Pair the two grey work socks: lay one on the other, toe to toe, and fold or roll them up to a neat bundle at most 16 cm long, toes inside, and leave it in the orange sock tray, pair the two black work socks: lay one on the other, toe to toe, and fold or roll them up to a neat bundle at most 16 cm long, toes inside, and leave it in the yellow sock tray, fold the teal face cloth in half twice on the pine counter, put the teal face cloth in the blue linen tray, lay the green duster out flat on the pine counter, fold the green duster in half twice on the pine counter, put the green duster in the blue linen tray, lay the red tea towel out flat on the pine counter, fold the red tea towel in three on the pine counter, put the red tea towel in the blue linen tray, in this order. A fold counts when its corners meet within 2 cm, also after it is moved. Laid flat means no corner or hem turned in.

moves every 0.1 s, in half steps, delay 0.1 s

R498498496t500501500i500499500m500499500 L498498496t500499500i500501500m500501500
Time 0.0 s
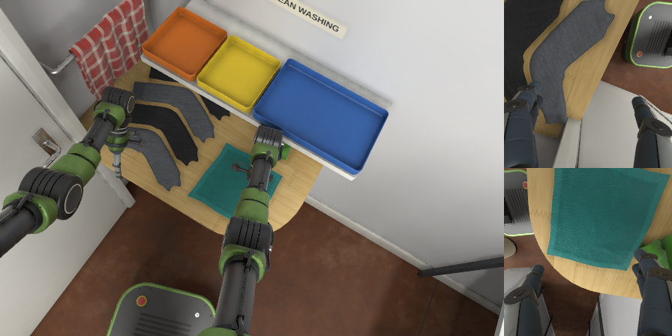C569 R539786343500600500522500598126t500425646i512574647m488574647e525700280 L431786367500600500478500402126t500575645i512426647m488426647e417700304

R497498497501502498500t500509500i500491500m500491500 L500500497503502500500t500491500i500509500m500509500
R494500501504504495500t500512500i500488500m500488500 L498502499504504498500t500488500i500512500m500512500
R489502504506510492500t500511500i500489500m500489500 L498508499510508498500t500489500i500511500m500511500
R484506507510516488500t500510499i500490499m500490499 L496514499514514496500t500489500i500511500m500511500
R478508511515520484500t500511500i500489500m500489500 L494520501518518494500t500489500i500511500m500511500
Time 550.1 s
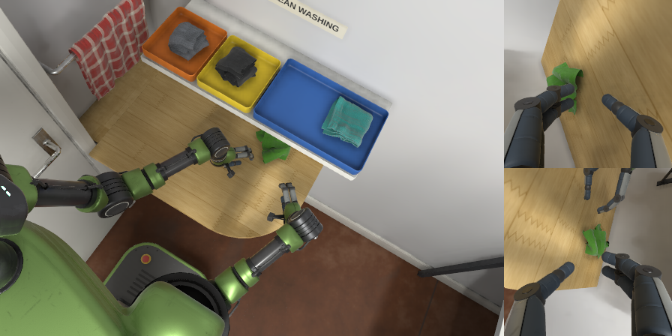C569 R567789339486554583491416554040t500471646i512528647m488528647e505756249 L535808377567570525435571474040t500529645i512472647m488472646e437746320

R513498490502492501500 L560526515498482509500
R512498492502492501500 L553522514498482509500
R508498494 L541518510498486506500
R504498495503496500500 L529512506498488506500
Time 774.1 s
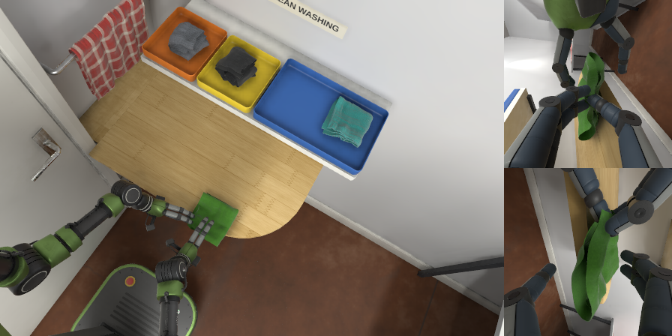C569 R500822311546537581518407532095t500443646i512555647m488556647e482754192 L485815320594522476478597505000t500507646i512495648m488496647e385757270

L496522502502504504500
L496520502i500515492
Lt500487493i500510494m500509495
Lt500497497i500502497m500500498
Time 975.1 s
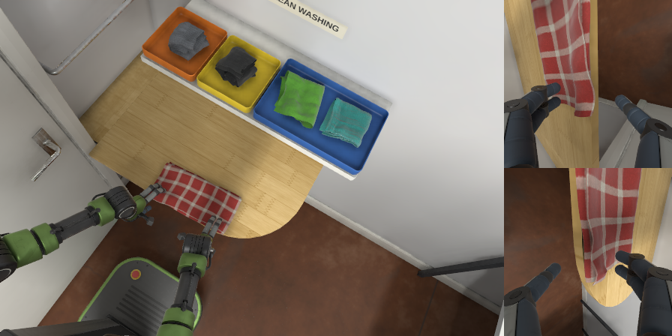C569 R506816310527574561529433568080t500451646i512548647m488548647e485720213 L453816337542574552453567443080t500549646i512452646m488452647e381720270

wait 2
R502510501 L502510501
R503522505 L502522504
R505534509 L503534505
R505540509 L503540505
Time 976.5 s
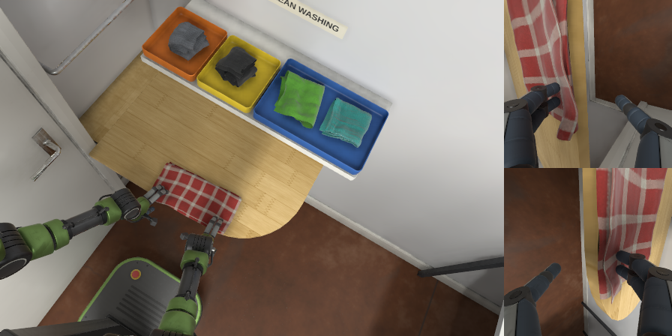C569 R507827312527574562529433568081t500451646i512549647m488549647e486721222 L454827339542574552453567443081t500549646i512452646m488451647e388721275

R493502489
R493500487i500498500m500498500 L498500496
R491500485i500497500m500497500
R491500482 L497500495m500502500
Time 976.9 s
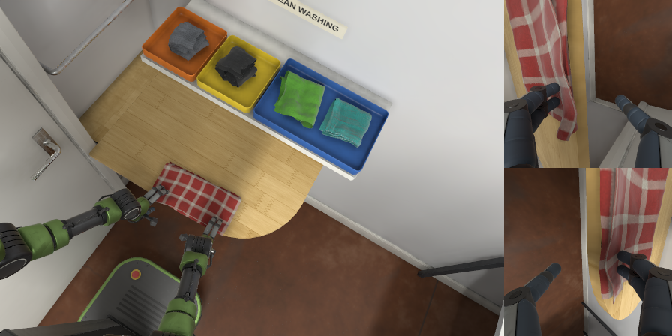C569 R506827311527574562529433568082t500451646i512550647m488550647e486721220 L454827339542574552453567443081t500549646i512451646m488451646e387721275

R491500482i500496500m500496500
R493500484 Li500502501
R493500487m500496500 Lm500503501
R493500489m500496500
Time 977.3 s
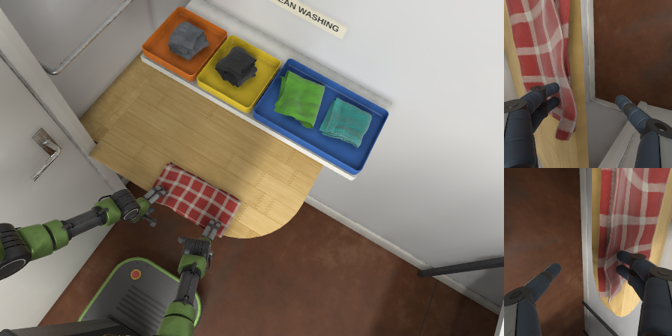C569 R505827309527574562529433568081t500451646i512549646m488549647e486721219 L454827338542574552453567443082t500549646i512451646m488451646e387721275

Ri500496501m500496500 Lm500504500
Rm500496500 Li500503500m500504500
Ri500495500m500496500 Lm500504500
R498502496m500496500 Lm500504500
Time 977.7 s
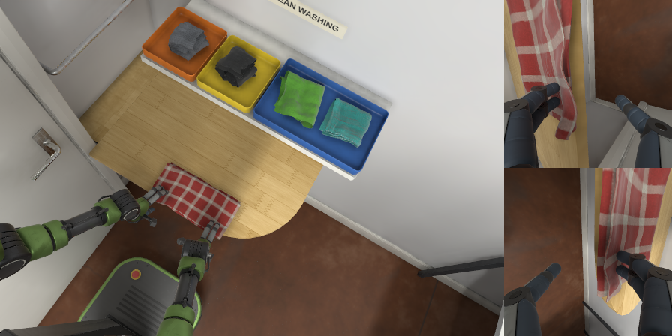C569 R505827308527574562529432568080t500451646i512548646m488548646e486721218 L454827338543574552453567443081t500549646i512452647m488451647e387721275

Rm500496500 Li500503500
Lm500505500
L498500496
L497500495
R498502493 L495502491
Rm500496501 L493502489
R496502492 L492502488
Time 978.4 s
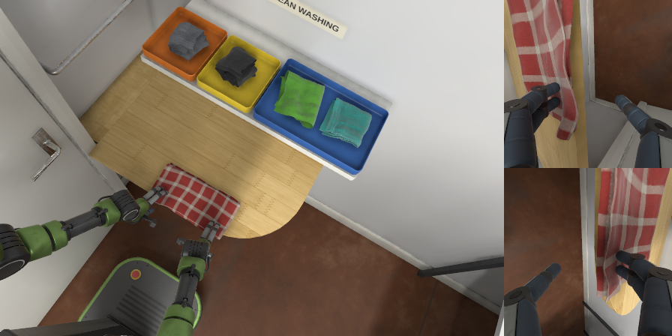C569 R505827307527574562529432568080t500451646i512548646m488548646e486721218 L454827338543574552453567443081t500549646i512452647m488452647e387721274

R496502492 L492500488
R496502492 L492500488i500503499
R496502492 L493500489m500505500
Rm500495500 L495502491
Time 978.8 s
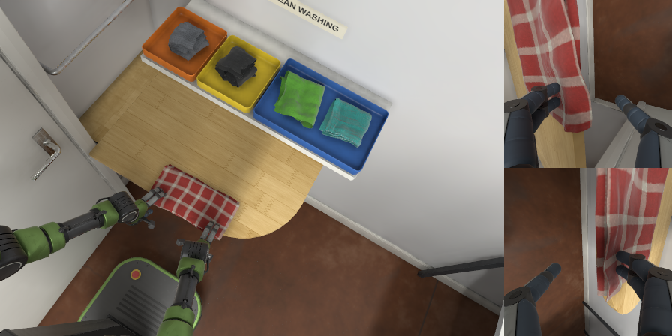C569 R504827307527574562529432568080t500451646i512548646m488549647e485721217 L453827336542574552453567443080t500549646i512453646m488452646e385721273

hold
Ri500495501 L497502495
Li500502501
hold
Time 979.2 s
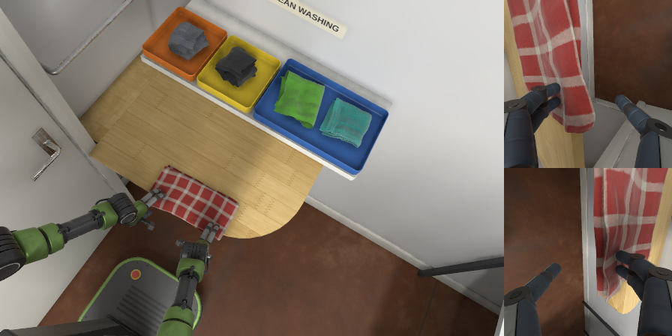C569 R504827306527574562529432568080t500451646i512548647m488548647e485720217 L452827335542574552453567443080t500549646i512453646m488452646e385720273

Ri500495500m500495500
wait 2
L500498497
L500494497
L500490497
L498488499
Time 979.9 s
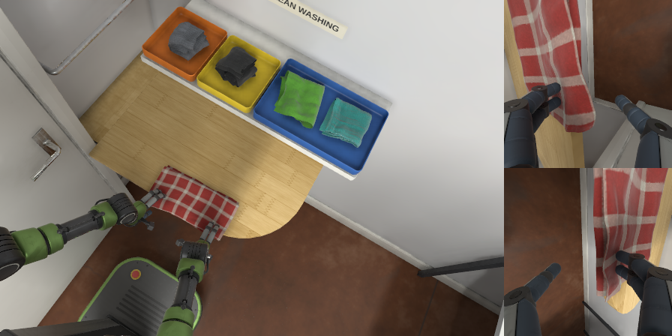C569 R504827306527574562529432568080t500451646i512548647m488548647e485720216 L452826335542574552453567443079t500549646i512453647m488453646e384720273

L499490502i500499500
L499492504m500498500
L501496508m500496500
L501498511
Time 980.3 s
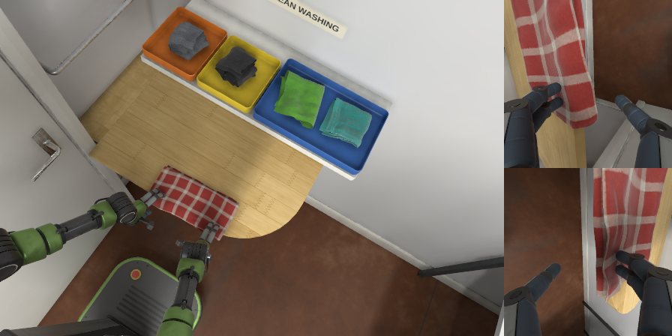C569 R504827306527574562529432568080t500451646i512548647m488548647e485721216 L452825336542574552452567443078t500549646i512453647m488455647e384720272

L500498513i500499500
L500498513
L500498510
L501500508
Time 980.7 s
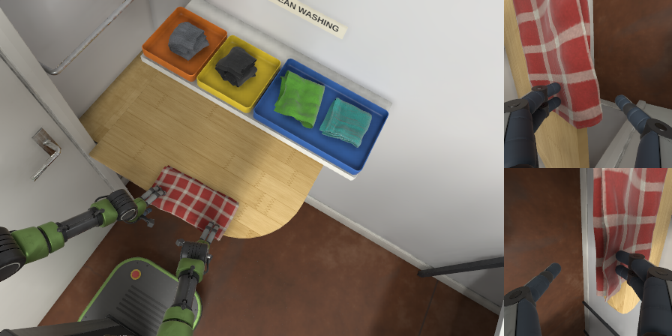C569 R504827306527574562529432568080t500451646i512548647m488548647e485720216 L452825338542574552453567443080t500549646i512452647m488452647e385720273

hold
hold
hold
hold
L500502500
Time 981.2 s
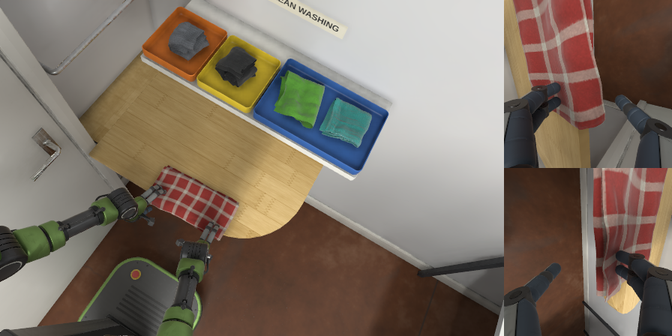C569 R504827306527574562529432568080t500451646i512548647m488548647e485720216 L452825339542574552452567443080t500549646i512452647m488452647e385721273

L500506500
L500506503
Ri500496499 L501504506
L501500508
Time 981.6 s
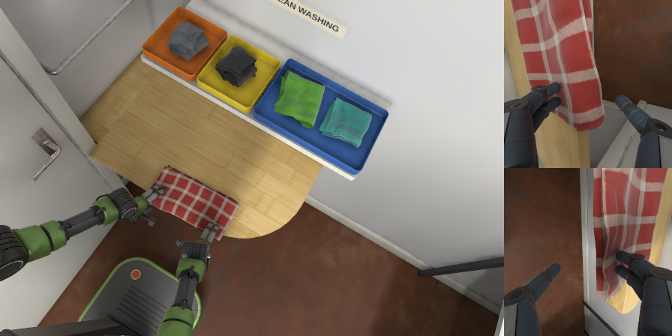C569 R504827306527574562529432568080t500451646i512548647m488548647e485720216 L453826339542574552453567443080t500549646i512452647m488452647e386721274

L501500508
Ri500496500 L502500510
L502500510
L502498510
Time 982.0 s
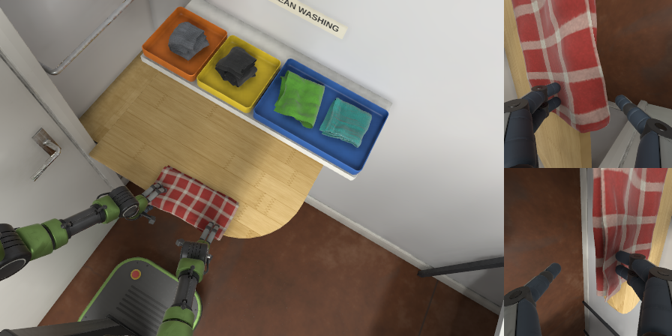C569 R504827306527574562529432568080t500451646i512548646m488548647e485720216 L453826341542574552453567443080t500549646i512452647m488452647e387721275

L502498507
Ri500497501 L501498506
hold
hold
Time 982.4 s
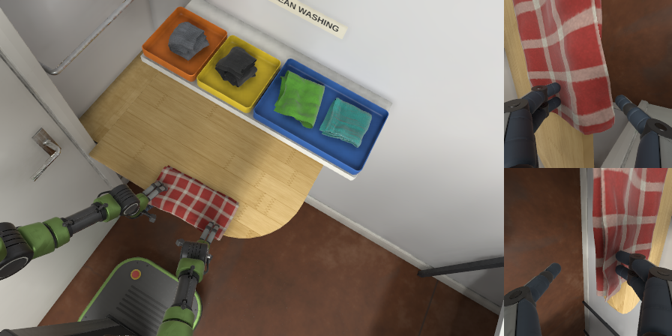C569 R504827306527574562529432568080t500451646i512548646m488548647e485720216 L453826342542574552452567443080t500549646i512452647m488452647e388721275

hold
L500502497
L498504499
L502504501
L502502504
L502500507
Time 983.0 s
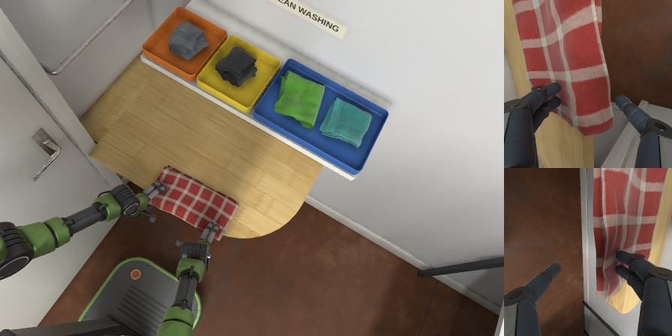C569 R504827306527574562529432568080t500451646i512548646m488548647e485720216 L453826342542574552453567443080t500549646i512452647m488452646e389721276

L502500510
L504500511
L504500511
hold
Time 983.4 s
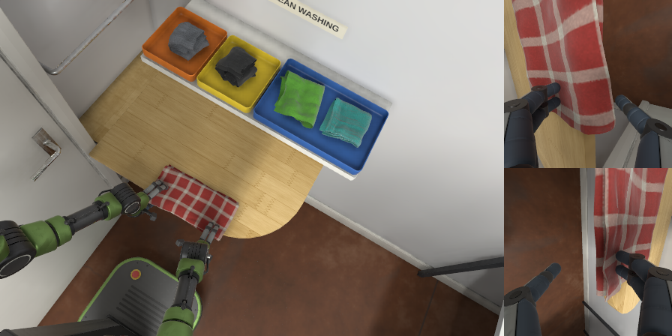C569 R504827306527574562529432568080t500451646i512548646m488548647e485720216 L454826344542574552453567443080t500549646i512452647m488452646e390721277

hold
hold
hold
L500492500
L498484499
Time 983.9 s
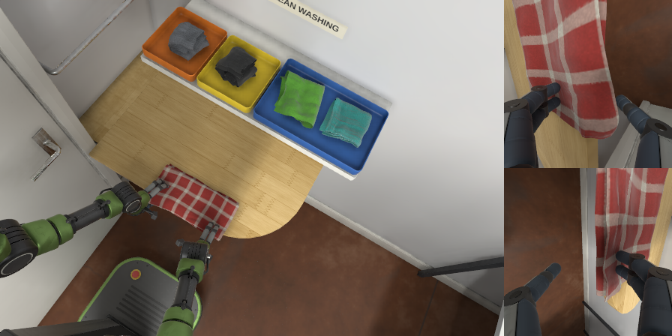C569 R504827306527574562529432568080t500451646i512548646m488548647e485720216 L454826344542574552453567443080t500549646i512452647m488452646e390721277

L500478497
Ri500497501 L499476494501500498500t500497500i500503500m500503500
L500478490503500497500t500496500m500504500
L499480486503500497500t500497500
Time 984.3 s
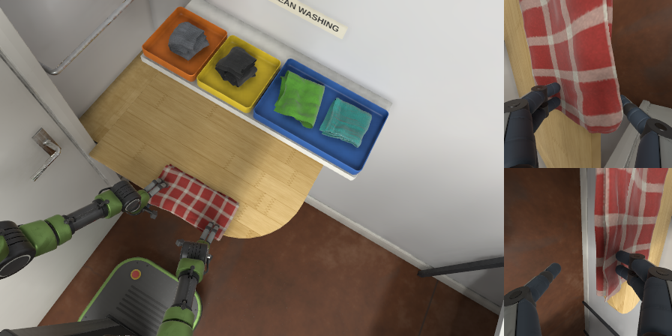C569 R504827306527574562529432568080t500451646i512548647m488548647e485720216 L454823344543574552453567443078t500548646i512453647m488453646e388721275

L500480484504500495500t500497500i500502500
L499480486t500492500i500506500m500506500
L497482485503500497500t500499500i500501500m500501500
Ri500496500 L497482487504500498500t500495500i500504500m500505500
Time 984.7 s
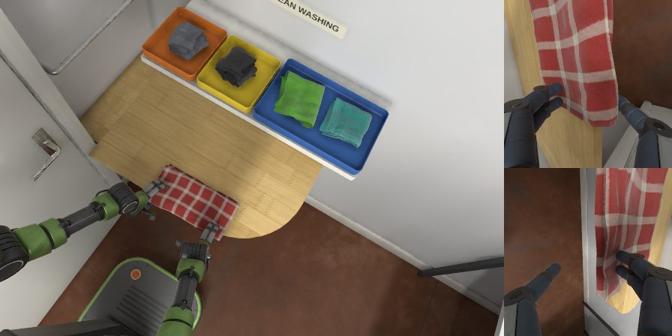C569 R504827306527574562529432568080t500451646i512548647m488548647e485720216 L454820342544572553454569444068t500542646i512457647m488458646e385720272

L497482487i500503500
L497480487i500502500m500503500
L496482489501500498500t500491499i500507500m500507500
Rm500496500 L495482491t500495500i500505500m500505500
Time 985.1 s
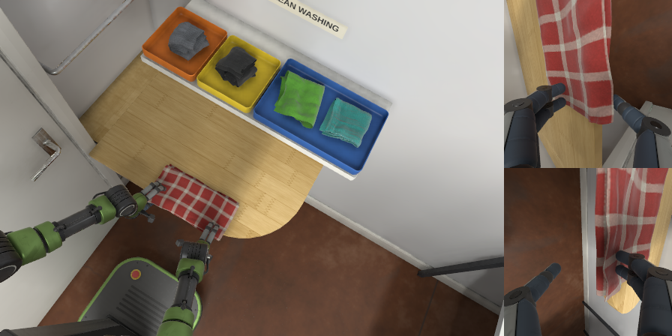C569 R504827306527574562529432568080t500451646i512548647m488548647e485720216 L454818340544571554454570445062t500539646i512460647m488460646e383720271

L494486492t500496500i500505500m500505500
L495486493t500497500i500505500m500505500
L495488493t500497500i500505500m500505500
L497488495t500498500i500501500m500501500
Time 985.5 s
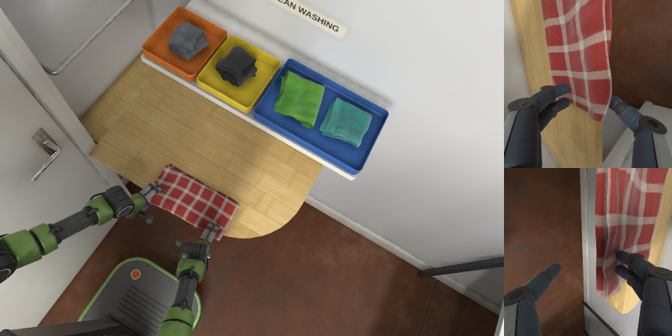C569 R504827306527574562529432568080t500451646i512548647m488548647e485720216 L453815339545571554455570445049t500533645i512466647m488467647e380720269

L497492495t500493499i500505499m500505499
Lt500497500i500503500m500502500
Lt500493499i500507499m500506499
Lt500503500i500500501m500499500
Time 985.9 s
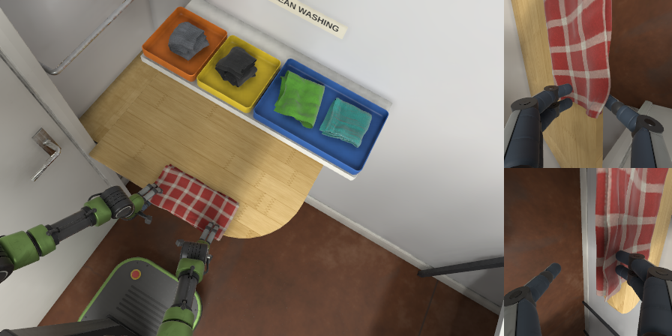C569 R504827306527574562529432568080t500451646i512548647m488548647e485720216 L452814339545571554455570445041t500528645i512470646m488471646e379720268

Ri500497500 Li500499500
hold
Lt500502501
hold
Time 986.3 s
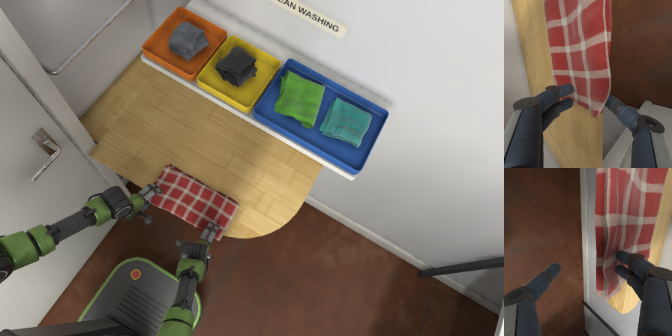C569 R504827306527574562529432568080t500451646i512548647m488548647e485720216 L452814339545571554455570445043t500530645i512471647m488470646e379720268

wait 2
L498500499t500499500
L498502496t500495499i500503500m500502500
L497504495t500496500
L497504495t500495500i500505500m500504501
L497504495t500496500i500505500m500504500
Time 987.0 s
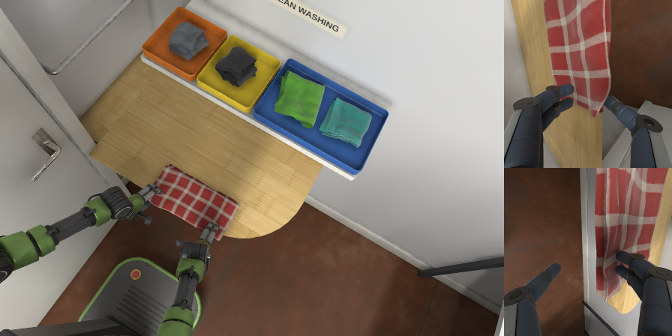C569 R504827306527574562529432568080t500451646i512548647m488548647e485720216 L452815338545571554455570445039t500528645i512472647m488471646e379720268

L497504495t500495500i500505500m500504500
L497504495t500496500i500505500m500505500
L497504495t500495500i500505500
L497504495t500496500i500505500m500504500
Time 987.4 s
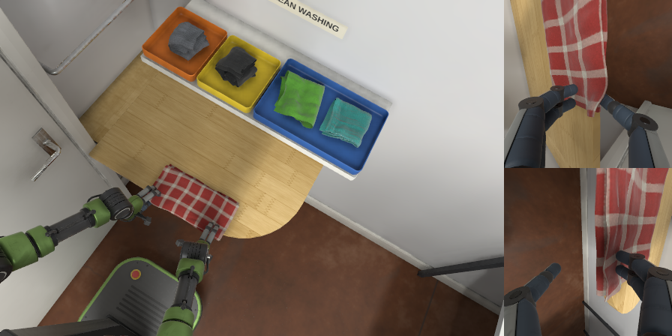C569 R504827306527574562529432568080t500451646i512548647m488548647e485720216 L452815338545571554455570445028t500522646i512478646m488476646e379720268

L497504495t500495500i500505500m500505500
L495504493i500504500m500505500
Ri500496500 L495504493t500495500i500505500m500505500
L495504493m500505500
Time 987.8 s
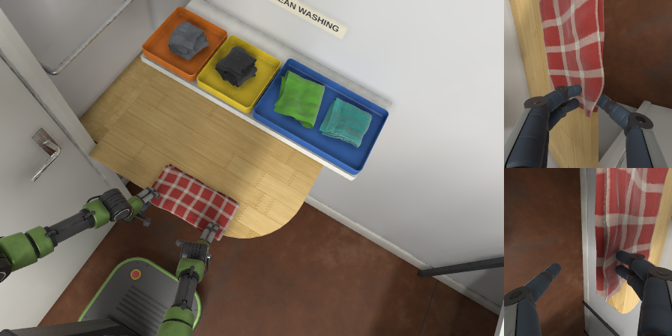C569 R504827306527574562529432568080t500451646i512548647m488548647e485720216 L451816337545571554455570445017t500517646i512484647m488482646e379719267

L495504496t500495500i500505500m500505500
L495504496m500505500
L495504496t500495500i500505500m500505500
L497504495t500495500i500505500m500505500
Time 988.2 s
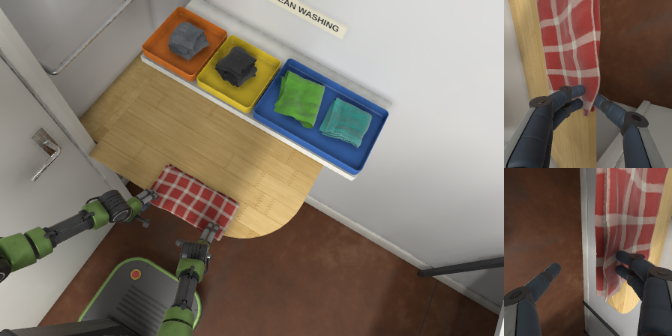C569 R504827306527574562529432568080t500451646i512548647m488548646e485720216 L451817336545571554455570445008t500512646i512488647m488487647e378719267

Lt500495500i500505500m500505500
Lt500495500i500505500m500505500
Lt500495500i500505500m500505500
Lt500494499i500506499m500506499
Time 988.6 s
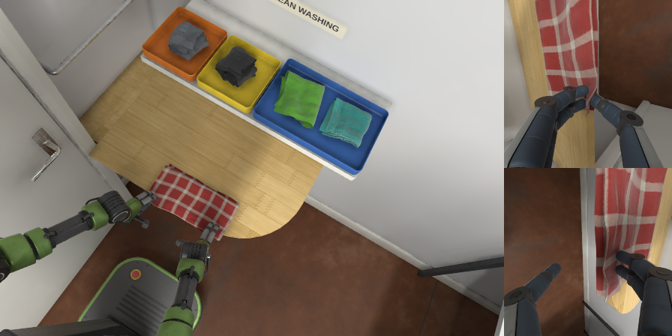C569 R504827306527574562529432568080t500451646i512548647m488548646e485720216 L450817336545571554455570445000t500508646i512492647m488492647e378719267

Lt500498499i500508499m500507499
Ri500497500 L500494500m500508499
L500490503t500491496i500507496m500506497
L504484508t500483493i500511494m500509495
L506482512t500478489i500515492m500513492
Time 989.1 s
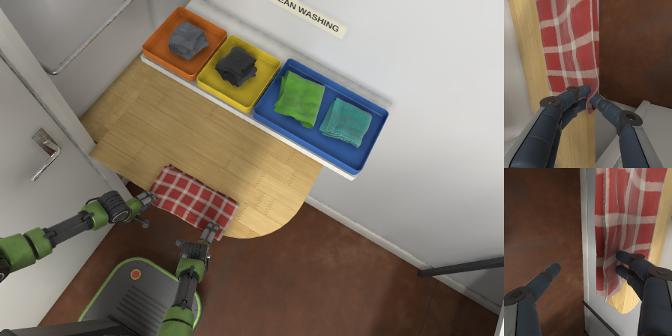C569 R504827306527574562529432568080t500451646i512548646m488548646e485720216 L450817336545571554455571445000t500508647i512495648m488495648e378719267

L509484515m500514493
L509486518
L509490518
Rm500496501 L506494518
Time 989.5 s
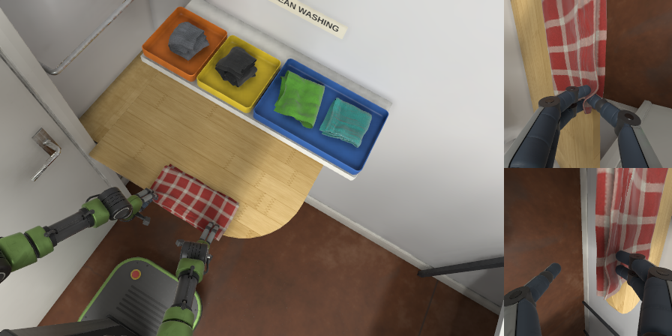C569 R504827306527574562529432568080t500451646i512548646m488548646e485720216 L452814338545571554455570445000t500506646i512496647m488495647e379720267

L504498511
L502500507
hold
hold
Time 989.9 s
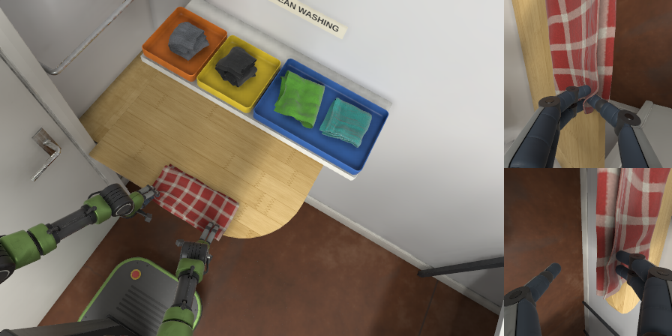C569 R504827306527574562529432568080t500451646i512548646m488548647e485720216 L452814340545571554455570445000t500506646i512496647m488495647e380720268

Rm500496500
Ri500496500
hold
L500500497493500505500
L500502497486500511500
Rm500496500 L500502500478500518500
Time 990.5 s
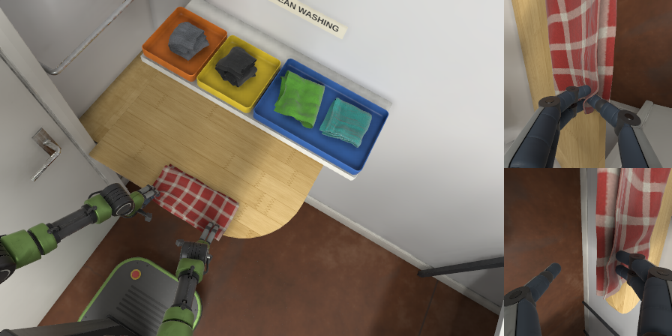C569 R504827306527574562529432568080t500451646i512548646m488548647e485720216 L452814340544572553454569444000t500506646i512496647m488495647e381720269

L502504501474500523500
L502506501471500526500
L503508503470500524500
L502506501471500523500
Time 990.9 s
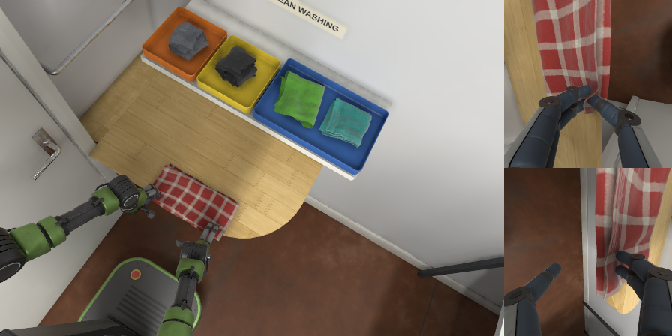C569 R504827306527574562529432568080t500451646i512548646m488548647e485720216 L452815340536582544448557437000t500506646i512496647m488494647e386721273

Ri500497501m500496500 L502506501472500521500i500514493
L500506500476500519500t500487493i500509495m500509495
L498508499482500516500t500495497i500503498m500503498
L495510496488500511500t500507499i500492499m500493499
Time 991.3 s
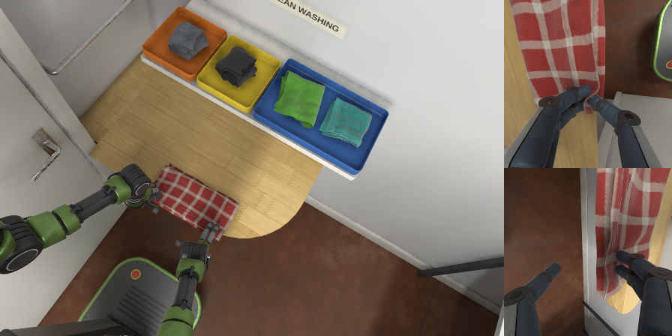C569 R504827306527574562529432568080t500451646i512548647m488548647e485720216 L453817340525592530441539429000t500506646i512495647m488494647e394721282

L494512495t500504500i500496500m500498500
L494512492t500512500i500489500m500489501
L495510493t500505500i500494500m500495500
L494508492501500498500t500508500i500488500m500491500
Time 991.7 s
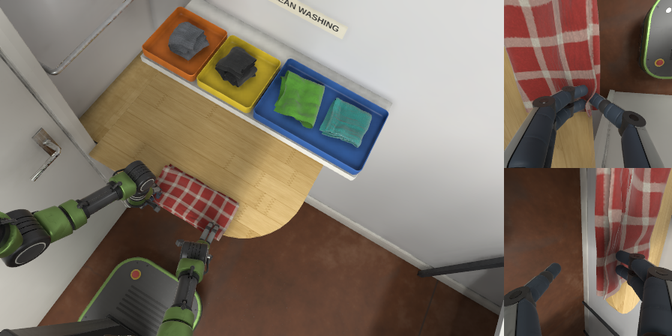C569 R504827306527574562529432568080t500451646i512548647m488548647e485720216 L452819340522594527440534428009t500514646i512488647m488488647e396720283

Ri500496500 L494508492503500497500t500503500i500495500m500496500
L493508489507500495500t500509500i500493500m500491500
L493508489510500490500i500497500
L492510488516500487500t500513501i500495500m500489501
